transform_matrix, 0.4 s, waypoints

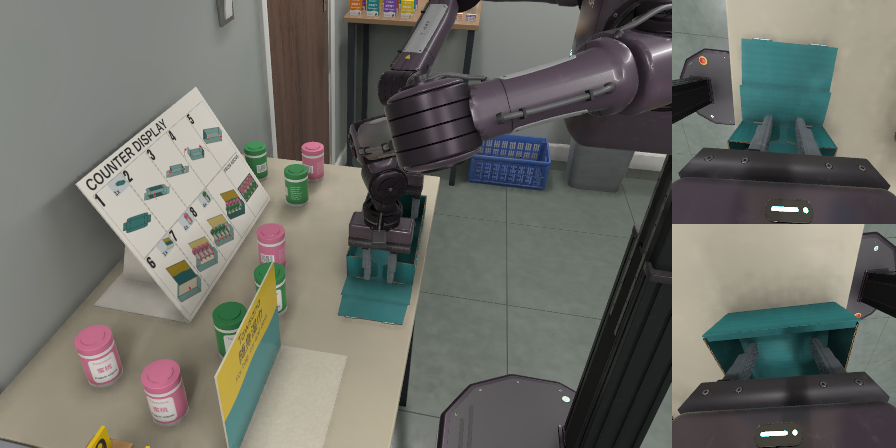R 420 -62 15, 0 17 -98, -100 0 0, 76. L 416 136 26, 1 0 -100, 100 1 1, 32. Base. Camera 295 965 712, 20 -80 -57, -97 -24 0
right matrix: -0.002 -1.000 0.000 0.420 -0.985 0.002 0.173 -0.062 -0.173 0.000 -0.985 0.015; gripper: 0.076
left matrix: -0.014 1.000 0.005 0.416 1.000 0.014 -0.004 0.136 -0.004 0.005 -1.000 0.026; gripper: 0.032
base: 0.000 0.000 0.000

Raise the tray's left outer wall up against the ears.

right matrix: -0.003 -1.000 -0.003 0.418 -0.985 0.003 0.175 -0.062 -0.175 0.004 -0.985 0.004
left matrix: -0.015 1.000 0.005 0.415 1.000 0.015 -0.005 0.169 -0.005 0.005 -1.000 0.058; gripper: 0.059
